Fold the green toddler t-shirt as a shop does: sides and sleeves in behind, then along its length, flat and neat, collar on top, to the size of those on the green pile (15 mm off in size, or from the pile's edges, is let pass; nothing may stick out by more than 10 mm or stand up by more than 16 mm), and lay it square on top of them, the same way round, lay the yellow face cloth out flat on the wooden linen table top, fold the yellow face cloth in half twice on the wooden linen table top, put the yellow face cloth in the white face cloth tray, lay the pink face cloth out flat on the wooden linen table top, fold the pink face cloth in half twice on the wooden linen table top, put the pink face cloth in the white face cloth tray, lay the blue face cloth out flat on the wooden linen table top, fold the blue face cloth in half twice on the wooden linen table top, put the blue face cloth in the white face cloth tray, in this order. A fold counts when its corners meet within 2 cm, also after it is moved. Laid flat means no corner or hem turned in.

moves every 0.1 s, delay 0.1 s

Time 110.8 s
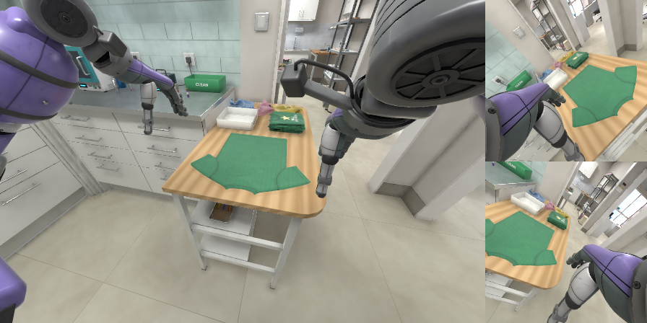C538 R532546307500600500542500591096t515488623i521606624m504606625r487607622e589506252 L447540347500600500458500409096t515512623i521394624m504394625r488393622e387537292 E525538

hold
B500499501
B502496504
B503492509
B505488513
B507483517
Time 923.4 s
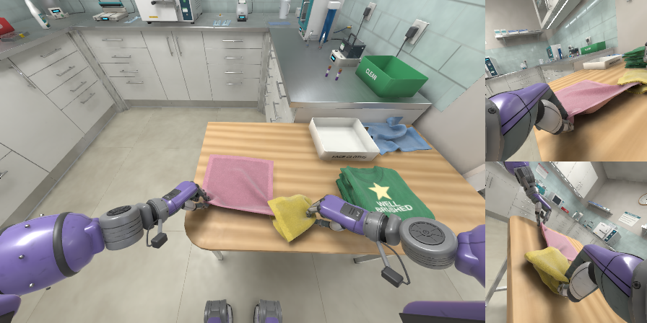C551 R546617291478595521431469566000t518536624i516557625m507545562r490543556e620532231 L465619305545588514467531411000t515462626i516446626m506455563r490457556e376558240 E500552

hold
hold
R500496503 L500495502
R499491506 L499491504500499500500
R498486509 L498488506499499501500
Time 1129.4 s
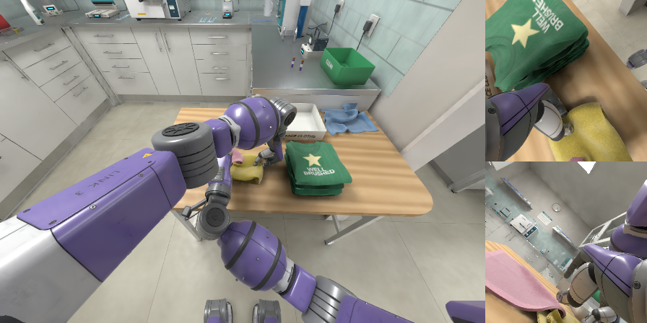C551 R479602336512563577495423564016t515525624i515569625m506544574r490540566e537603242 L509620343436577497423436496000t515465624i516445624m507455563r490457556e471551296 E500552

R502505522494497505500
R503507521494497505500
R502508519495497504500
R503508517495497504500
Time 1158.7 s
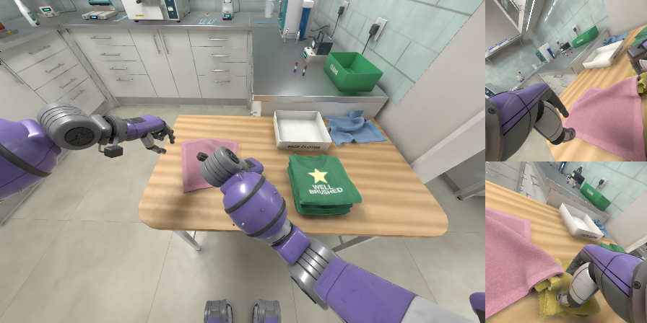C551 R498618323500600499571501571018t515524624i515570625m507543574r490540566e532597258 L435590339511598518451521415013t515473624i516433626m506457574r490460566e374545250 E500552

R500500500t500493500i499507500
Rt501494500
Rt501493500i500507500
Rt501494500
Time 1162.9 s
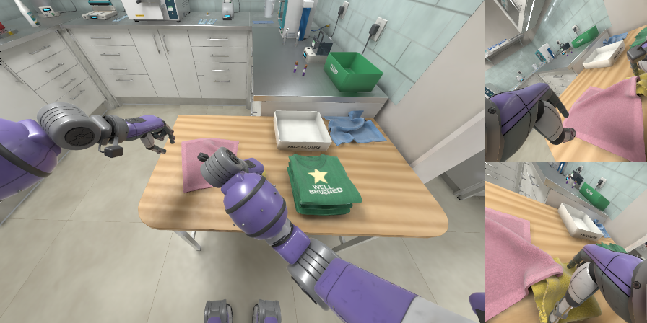C551 R499618324500600500571500570060t515495625i515596627m507543573r490541565e532597258 L435590339511598518451521415013t515473624i516433626m506457574r490460566e374545250 E500552

R500502500m500500497r500500497
Rt500503500i500498500m500500497
R500502500m500500497r500500497
Rt500503500m500500497
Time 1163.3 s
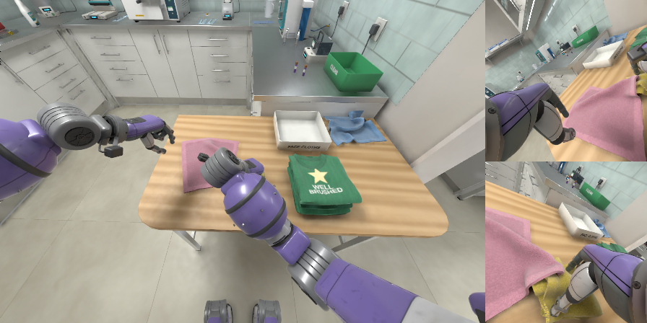C551 R499619324500600500571500570048t515503627i515588628m507544569r490541561e532598258 L435590339511598518451521415013t515473624i516433626m506457574r490460566e374545250 E500552

R500502500i500498500m500500497r500501497
Rt500501500i500500499m500500497
R500502500t500502500r500501498
R500502500t500504500i500498500m500501498r500501498
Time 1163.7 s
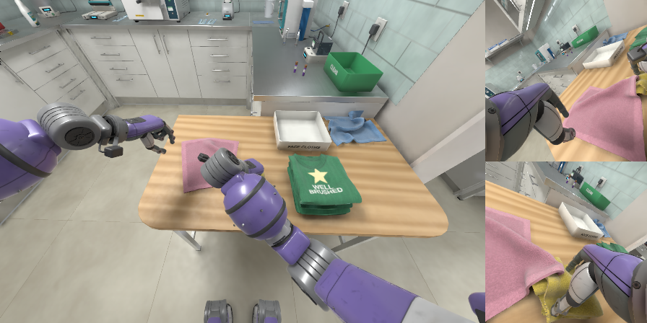C551 R498619324500600500571500570048t515503626i515588627m507544565r490541557e532598258 L435590339511598518451521415013t515473624i516433626m506457574r490460566e374545250 E500552

Rt500505500i500497500
R500502500t500502500i500499500m500501499r500501499
Rt500499499i500503499r500501501
Rt500498499i500504499m500500502r500500502
R500502500t500497499i500504499m500499504r500499503
Rt500498500i500502500m500499504r500498503
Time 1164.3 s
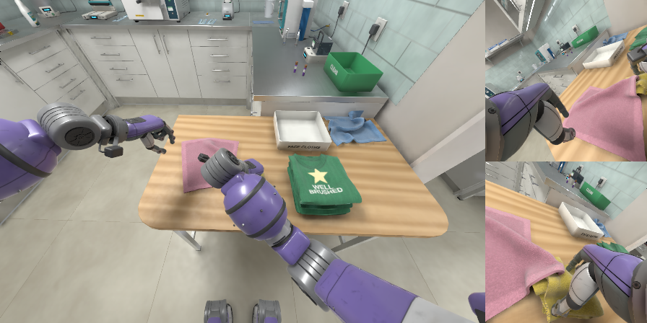C551 R498619324500600500571500570049t515503625i515589626m507545563r490543557e532598257 L435590339511598518451521415013t515473624i516433626m506457574r490460566e374545250 E500552

R500502500t500499500m500499504r500499504
Rm500500504
R500503500t501499499r500500503
Ri500501499m500500503r500499502
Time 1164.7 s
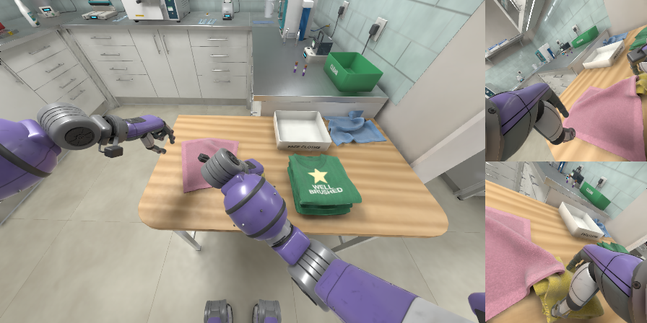C551 R499619324500600500571500570050t515502625i515591626m507543569r490541561e532598257 L435590339511598518451521415013t515473624i516433626m506457574r490460566e374545250 E500552

Rt501498500r500499502
Ri500502499
Rt500497500i500503500m500500502r500500502
Rt500496500i500504500m499500503r500500502
Rr500500502
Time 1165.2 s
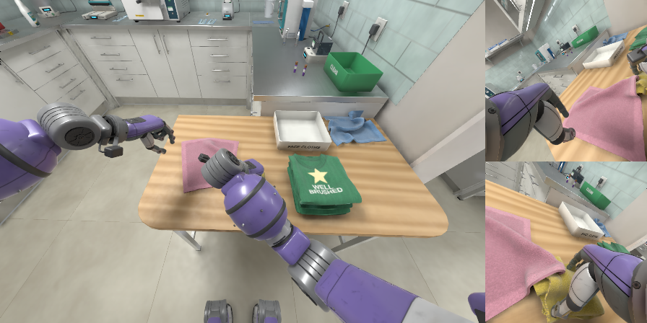C551 R499620324500600500571500570053t515501625i515594625m507543573r490540564e532598257 L435590339511598518451521415013t515473624i516433626m506457574r490460566e374545250 E500552

Ri500501500m500500501
Ri500499500
Rt501503500i500494501m500500499r500500499
Rt501508500i500490501m500500497r500500497
Rt501511501i501488501
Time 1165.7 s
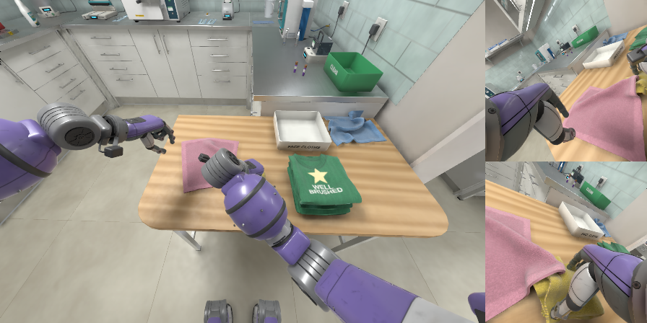C551 R499620324500600500571500570053t515500625i515593626m506543574r490540565e532598257 L435590339511598518451521415013t515473624i516433626m506457574r490460566e374545250 E500552

Rt501511500i501490500m500500497r500500497
R500503500t500510500i500493500m500500497r500500497
Rm500500497
R500502500i500497499m500500497r500500497
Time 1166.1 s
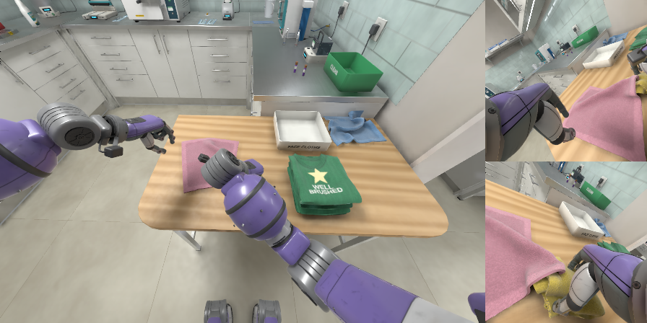C551 R498620324500600500571500570039t515508625i516582626m506543570r490540561e532598257 L435590339511598518451521415013t515473624i516433626m506457574r490460566e374545250 E500552

hold
Rt501502500i500501500m500500501r500500501
Rt500498500i499506500m500500505r500500505
Rt500496500i499508500m500500506r500499506
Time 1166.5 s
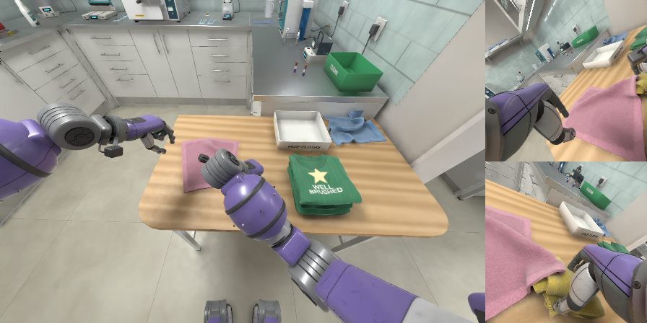C551 R498620324500600500571500570038t515509625i515581626m506543568r490540560e532598257 L435590339511598518451521415013t515473624i516433626m506457574r490460566e374545250 E500552

Rt501496500i500507500m500500505r500500505
Rt500495500i500504500
Rt500497500i500499500
Rt500503500i500497500
Rt501509500i501492500m500500497r500500498
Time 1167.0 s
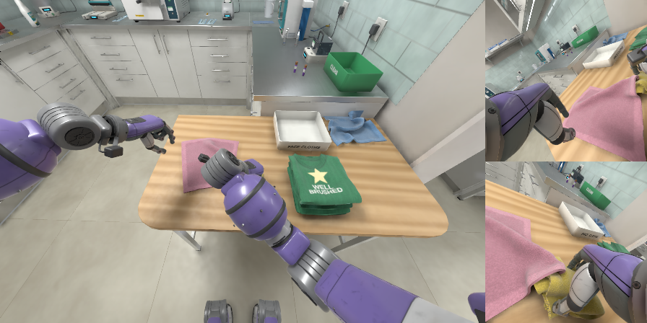C551 R498620324500600500571500570044t515507625i515588626m506543574r490540566e532598257 L435590339511598518451521415013t515473624i516433626m506457574r490460566e374545250 E500552

Rt501512500i501489500r500500497
R500503500t501512499i501490499m500500497r500500497
Rt501511499i500492499m500500497r500500497
R501502500
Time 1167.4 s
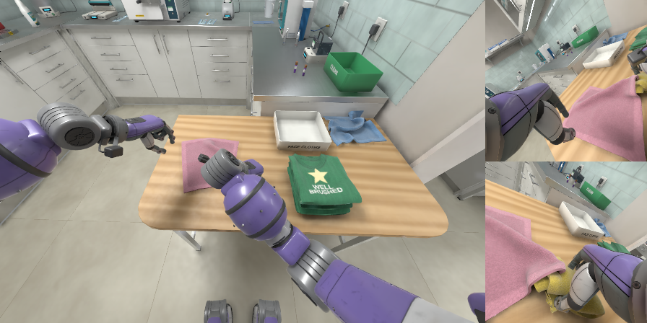C551 R498620324500600500571500570029t515516624i516577625m506543570r490540563e532598257 L435590339511598518451521415013t515473624i516433626m506457574r490460566e374545250 E500552

Rt500502500i499500500m500500499r500500499
Rt500496500i500505500m500500503r500500503
Rt500493500i500507500m500500505r500500504
Rt500493500i500506500r500500504
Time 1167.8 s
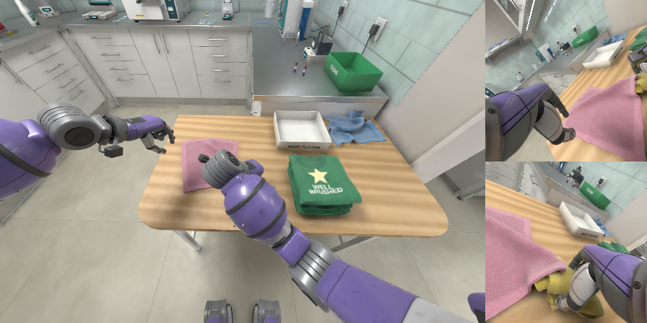C551 R499620324500600500571500570030t515516624i515579625m506543571r490540563e532598257 L435590339511598518451521415013t515473624i516433626m506457574r490460566e374545250 E500552

Rt500493500i500504500
Rt500494500i500501500
Rt500494501
Rt500497501i500498501
R499503500
Rt500504500i500496500r500500499
Rt500509499i500492499m500500498r500500497
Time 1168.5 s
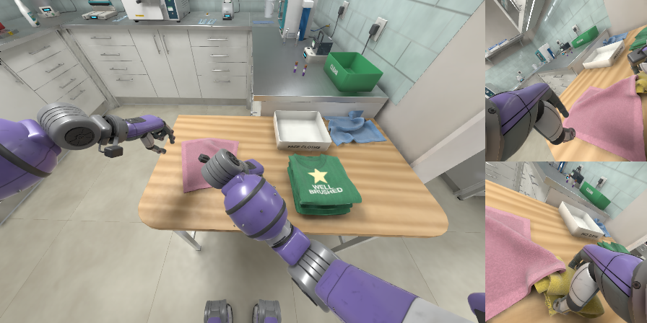C551 R499620324500600500571500570038t515510625i515583626m506543574r490540566e532598257 L435590339511598518451521415013t515473624i516433626m506457574r490460566e374545250 E500552

R500502499t501513499i501488499m500500497
Rm500500497r500500497
Rm500500498r500500498
Rt501503500i500499500m500499500r500500499
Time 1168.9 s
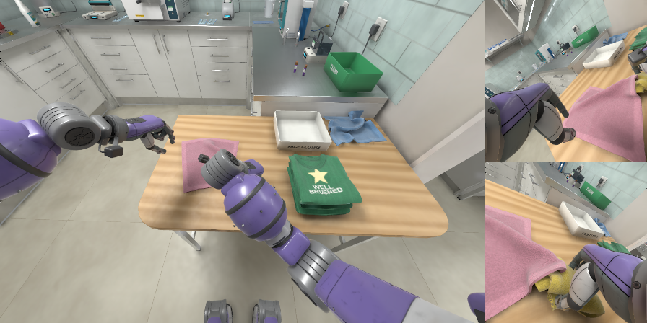C551 R498620324500600500571500570025t515518624i516574625m506543571r490540563e532598257 L435590339511598518451521415013t515473624i516433626m506457574r490460566e374545250 E500552

Rt500498500i499504500m500500502r500500502
Rt500495500i499507500m500500504r500500504
R500503500t500495500i499506500
Rt500494500i500505500
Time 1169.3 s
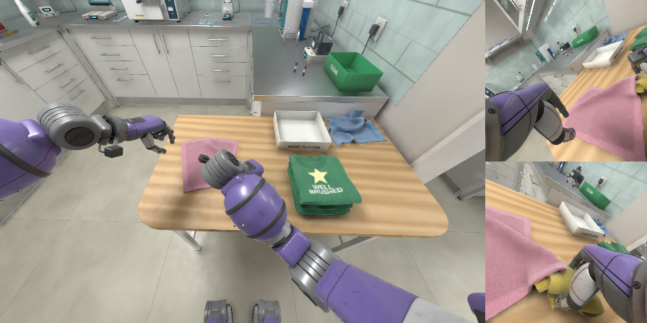C551 R499620324500600500571500570028t515517624i515578625m506543573r490540565e532598257 L435590339511598518451521415013t515473624i516433626m506457574r490460566e374545250 E500552

R500502500t500495501
Rt500495501
Rt500499501
R500503499t501506500i500495500m500500499r500500499
Rt501511499i501490500m500500497r500500497
R500502500t501513498i501488499
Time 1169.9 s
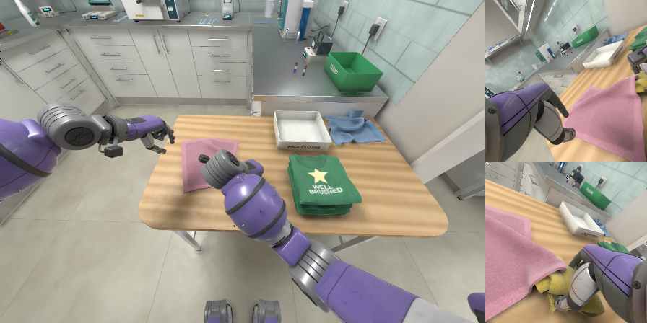C551 R499620324500600500571500570032t515515624i515581625m506543574r490540566e532598257 L435590339511598518451521415013t515473624i516433626m506457574r490460566e374545250 E500552

Rt501512499i501489499m500500497r500500497
R500502500m500500497r500500497
Ri500495500m500500497
R500502500t501504500i500498500m500500497r500500497
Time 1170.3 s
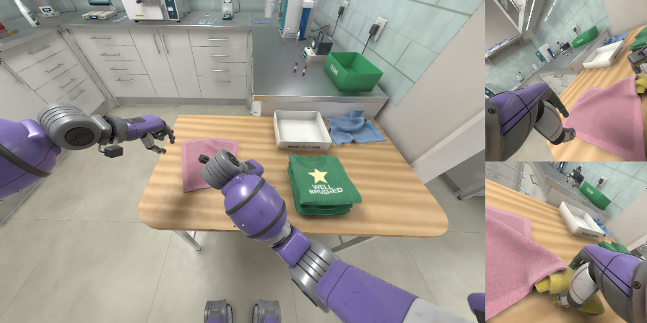C551 R499620324500600500571500570019t515523624i516571625m506543570r490540562e532598257 L435590339511598518451521415013t515473624i516433626m506457574r490460566e374545250 E500552

Rt500504500
Rt500502500i500499500m500500501r500500501
R500503500t501500500i499500500m500500504r500500505
Rt500499500m500500506r500499506
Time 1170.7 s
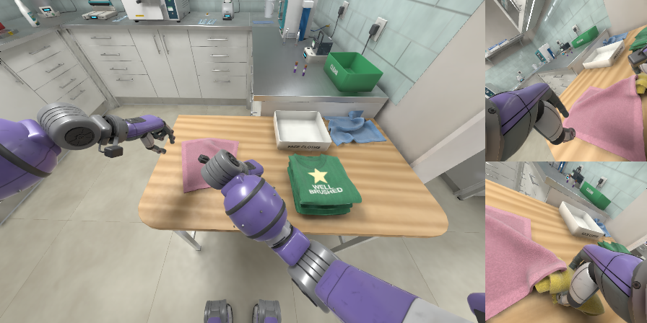C551 R498620324500600500571500570018t515524624i516571625m506543568r490540560e532598257 L435590339511598518451521415013t515473624i516433626m506457574r490460566e374545250 E500552

Rt500501500i499498500m500500505r500500505
R500502500t501504500i501496500m500500502r500500502
Rt501509499i501492499m500501498r500501498
Rt501512498i501488498m500500497r500500497
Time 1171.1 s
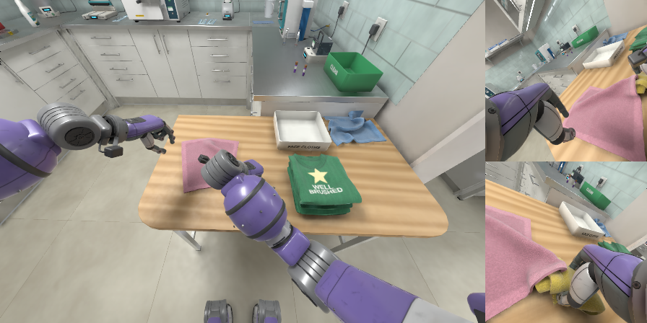C551 R498620324500600500571500570018t514523624i515571625m506543573r490540566e532598257 L435590339511598518451521415013t515473624i516433626m506457574r490460566e374545250 E500552

Rt501512497m500500497r500500497
Rt501511498i501490498m500500497r500500497
Rt501511498i501491498m500500497r500500497
Rm500500497r500500497
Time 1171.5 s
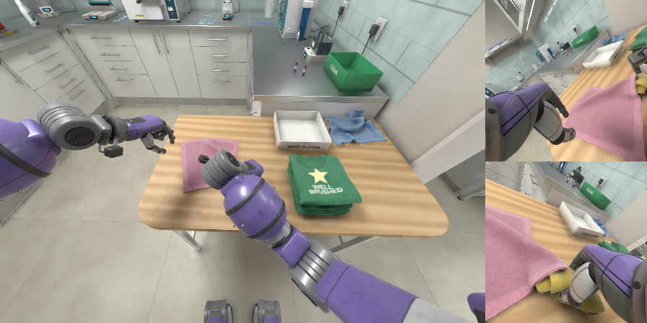C551 R498620324500600500571500570012t514528624i515566625m506543569r490540562e532598257 L435590339511598518451521415013t515473624i516433626m506457574r490460566e374545250 E500552

R501503500i501491498m500500497r500501497
Rt501511498m500500497
R501502500i501491498m500500497r500501498
Rm500501498r500501498
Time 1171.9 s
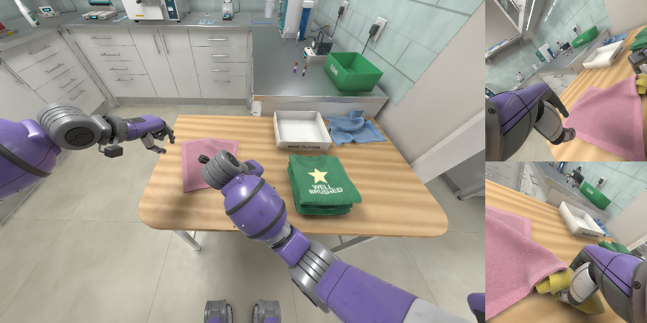C551 R498620324500600501571500570010t514529624i515565625m507544565r490541558e532598257 L435590339511598518451521415013t515473624i516433626m506457574r490460566e374545250 E500552

Rt502511497i502490497
Rt502512497m500501499r500501499
hold
Ri501491498
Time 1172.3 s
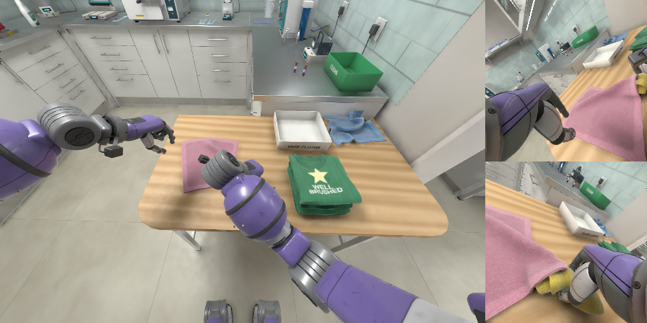C551 R498620324500600501571500570009t514530624i516564625m507545563r490543556e532598257 L435590339511598518451521415013t515473624i516433626m506457574r490460566e374545251 E500552

R500503500
hold
hold
R501502500
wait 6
R500503500
hold
hold
R500500500
R500499501
R501499501501499499500e505498505
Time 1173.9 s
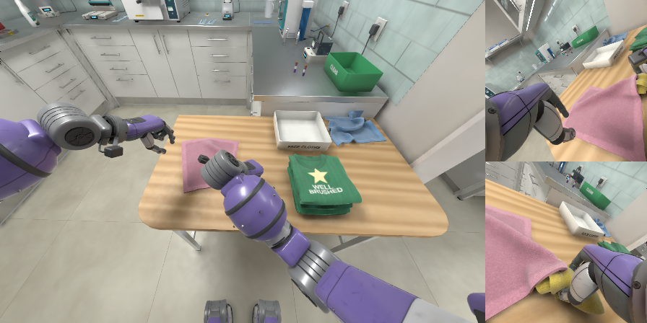C551 R498620324500600500571500570009t514530624i516564625m507545563r490543556e532598257 L435590339511598518451521415013t515473624i516433626m506457574r490460566e374545250 E500552

R501497501502499498500e508497508
R501494502502500498500e506497508
R501492502502500498500e499498504
R500491502502500498500i501491497e495500499
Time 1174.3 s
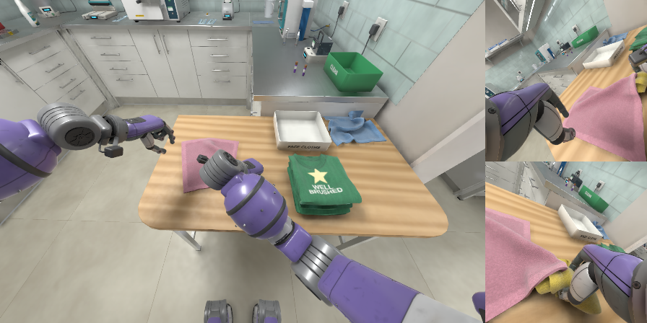C551 R499619325502600503571497571008t515531624i516564625m507545563r490543556e534597259 L435590339511598518451521415013t515473624i516433626m506457574r490460566e374545250 E500552

R500490501502500498500e492500497
R500490502502500497500e492500498
R501489502502499497500e493500498
R500489502502499497500e493500498
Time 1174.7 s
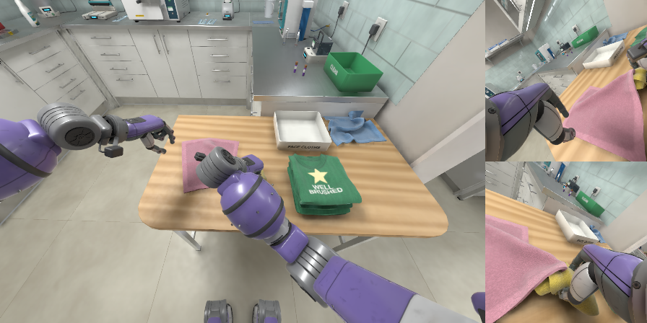C551 R499614325506600506570492571007t515532624i516563625m507545563r490543556e531597259 L435590339511598518451521415013t515473624i516433626m506457574r490460566e374545250 E500552

R500489502503500498500e494500498
R500490502503500498500e495499499
R500490502502500498500e495499500
R501491502502500497500e495499500
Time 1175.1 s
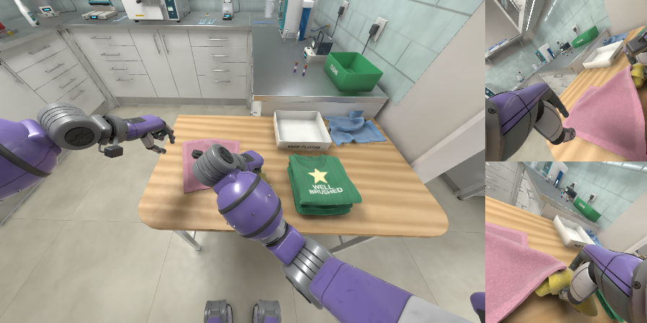C551 R499610326509599509569488571007t515532624i516563625m507545563r490543556e529597258 L435590339511598518451521415013t515473624i516433626m506457574r490460566e374545250 E500552

R501492502502500497500e496500500
R500492501502499498500e497500500
R500493501502499499500e498499500
R500494501e498499500
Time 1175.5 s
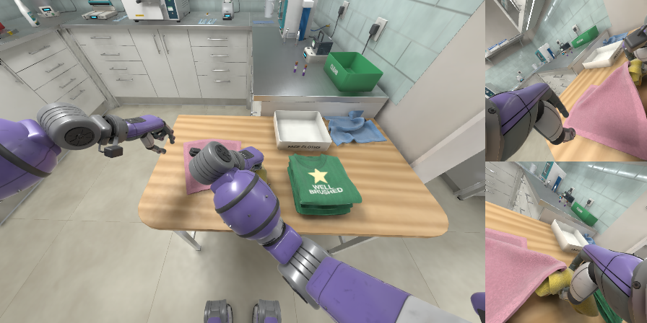C551 R500606327512599511568484571007t515532623i516563625m507545563r490543556e527596258 L435590339511598518451521415013t515473624i516433626m506457574r490460566e374545250 E500552

R500497501501500499500
hold
hold
hold
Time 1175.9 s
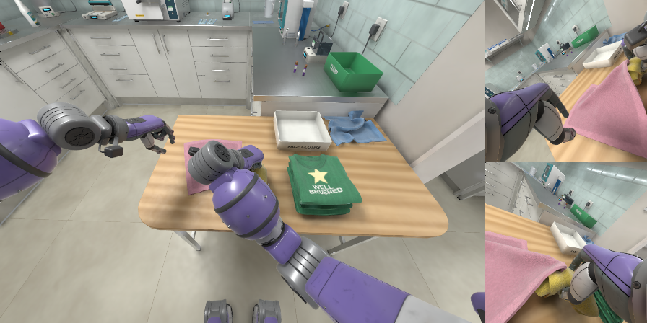C551 R500606327513598512568482571007t515532623i516563625m507545563r490543556e527596258 L435590339511598518451521415013t515473624i516433626m506457574r490460566e374545250 E500552

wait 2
R501496502
R501492504501499499500
R501489506502499499500
R501489507502499498500
R502488509502499498500
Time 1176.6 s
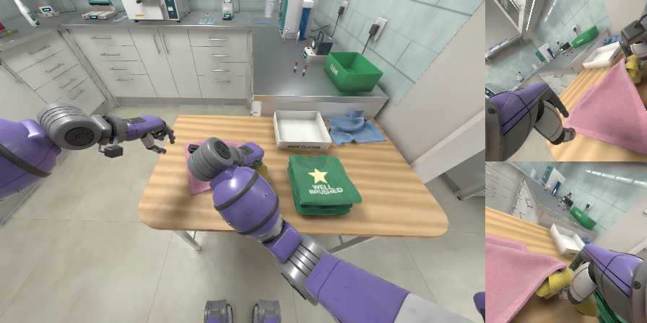C551 R500603329513598514567481571007t515532623i516563625m507545563r490543556e527596260 L435590339511598518451521415013t515473624i516433626m506457574r490460566e374545250 E500552

R502488509502498498500
R502488510502498499500
R502487511502498499500
R503488512502498498500e504494513
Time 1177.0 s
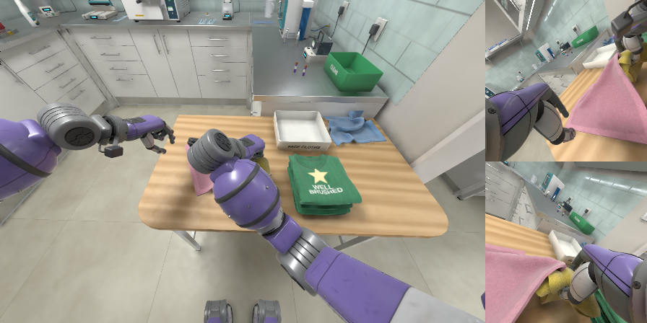C551 R501598333515597517565478572007t515532623i516563625m507545563r490543556e527594263 L435590339511598518451521415013t515473624i516433626m506457574r490460566e374545250 E500552

R503489513503498498500e507493515
R504491514503498498500e510492516
R504491515502498498500e511490517
R505492516501498499500e513489518
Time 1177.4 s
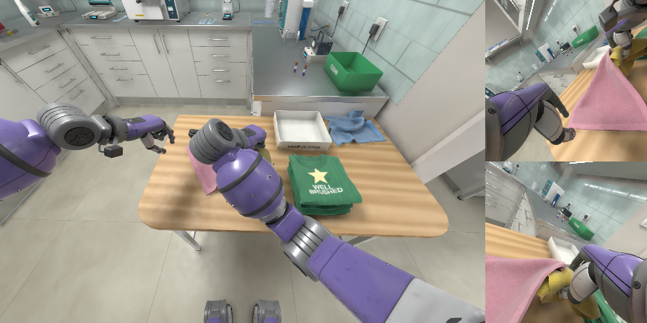C551 R502593338517596520563474573007t515532623i516563625m507545563r490543556e529591269 L435590339511598518451521415013t515473624i516433626m506457574r490460566e374545250 E500552

R506493518500497500500e514488519
R507494520500497501500e515488518
R508494521499497501500e511489515
R509494522499497501500e508490512
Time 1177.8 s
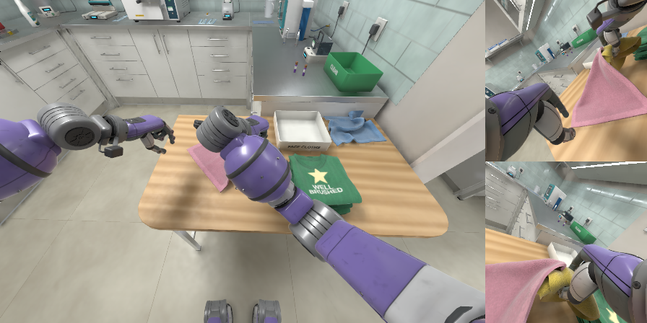C551 R504591345517596521560473575007t516532623i516563625m507545563r490543556e535586276 L435590339511598518451521415013t515473624i516433626m506457574r490460566e374545250 E500552

R509494522499497501500e510490512
R511495522500497501500e511490512
R511496523500497501500
R511498522499496501500
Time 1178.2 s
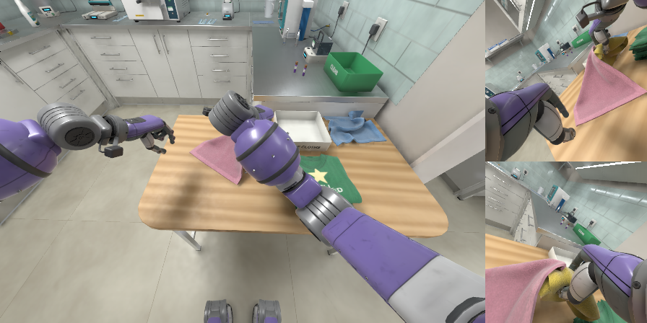C551 R508589354515597520557475578007t516532623i516563625m507545563r490543556e538582281 L435590339511598518451521415013t515473624i516433626m506457574r490460566e374545250 E500552

R512499522
R513499522499497501500
R514500522498497501500
R515500522498497501500
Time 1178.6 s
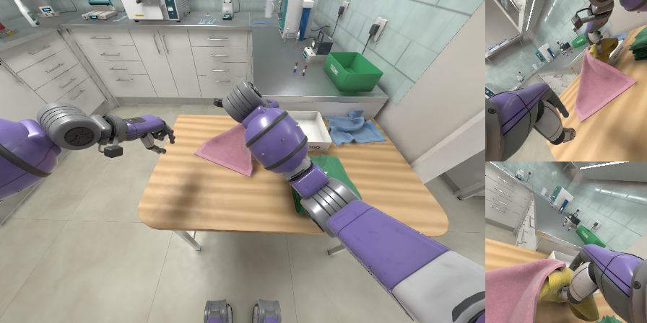C551 R513588363513597519554477581007t516532623i516563625m507545563r490543556e541579284 L435590339511598518451521415013t515473624i516433626m506457574r490460566e374545250 E500552

R516500522498497502500
R517500520498497502500
R518500519498497502500
R519501519498497501500
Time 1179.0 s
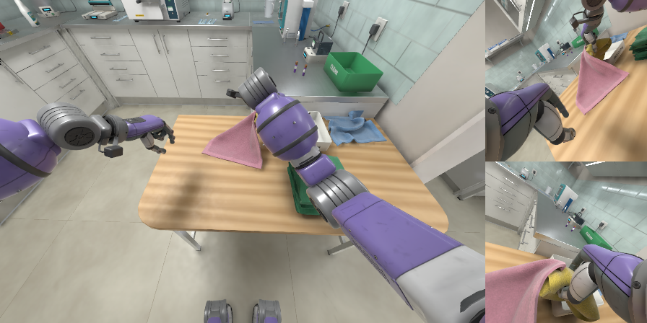C551 R519588372510598516551481584007t517532624i516563625m507545563r490543556e543575288 L435590339511598518451521415013t515473624i516433626m506457574r490460566e374545250 E500552

R519500518498497501500
R519501515498497502500
R519500514498497502500
R520502513498497501500
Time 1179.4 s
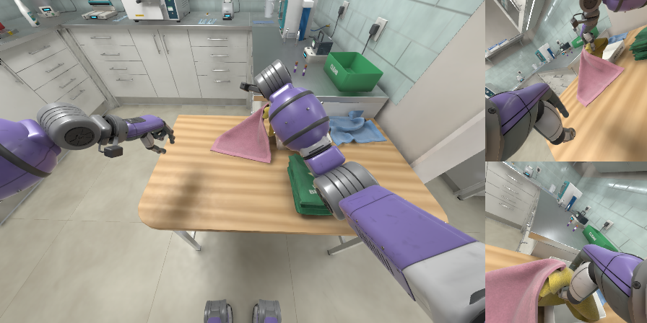C551 R528589380507599512548486587007t517532624i516563624m507545563r490543556e548571290 L435590339511598518451521415013t515473624i516433626m506457574r490460566e374545250 E500552

R521502512498497501500
R523503510498498501500
R524504509498498501500
R524504508498498502500i501491498
